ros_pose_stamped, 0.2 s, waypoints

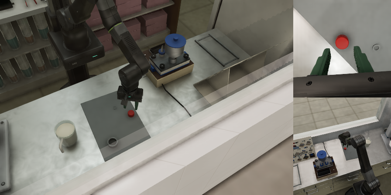R 649 40 82, 1 0 -100, -64 -77 -1, 44. Base. Camera 1285 -295 1099, -50 34 -80, 52 85 3
pose: {position: {x: 0.6495, y: 0.0397, z: 0.0818}, orientation: {x: -0.941, y: 0.340, z: -0.002, w: 0.002}}
gripper: {position: 0.0437}
base: {forward: 0.0000, left: 0.0000, turn_left: 0.000}

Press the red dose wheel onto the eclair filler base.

pose: {position: {x: 0.6498, y: 0.0411, z: 0.0567}, orientation: {x: -0.941, y: 0.340, z: -0.001, w: -0.003}}
base: {forward: 0.0000, left: -0.0001, turn_left: 0.000}
